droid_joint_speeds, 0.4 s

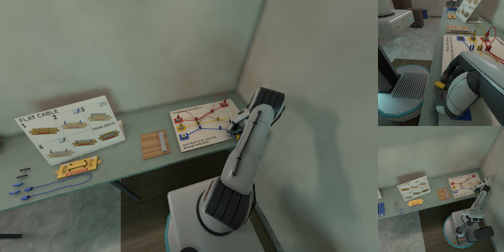R joints 46 62 66 -123 -120 105, 410 -321 810, -53 12 -84, 23 97 0, 12, tips 24 42 155, 25 90 156, 9 61 106, -14 57 94, -30 56 85. Torso joints 518. Base. Camera 13 134 1581, 59 -18 -78, -29 -96 0

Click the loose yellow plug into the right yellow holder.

[0.00, 0.01, 0.00, 0.00, 0.01, 0.00, 0.96, 0.001, 0.014, -0.001, 0.002, -0.013, -0.001, 0.000, 0.000, 0.000, 0.000, 0.000, 0.000, 0.000, 0.000, 0.000, -0.001, 0.000, 0.000, 0.000]
